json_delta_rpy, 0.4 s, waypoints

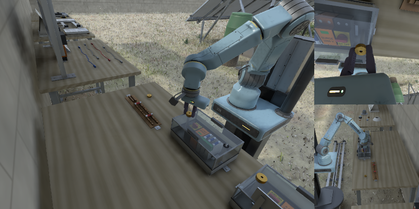R 524 24 108, -1 0 -100, 34 -94 0, 25. Base. Camera 955 437 524, -46 -69 -56, -85 53 5

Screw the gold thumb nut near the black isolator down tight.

{"arm": {"position": {"x": -0.5, "y": -0.7, "z": 0.0}, "rotation": {"roll": 0.0, "pitch": 0.0, "yaw": -3.8}, "grip": 0.21}, "base": {"forward": 0.0, "left": 0.5, "turn_left": 0.0}}
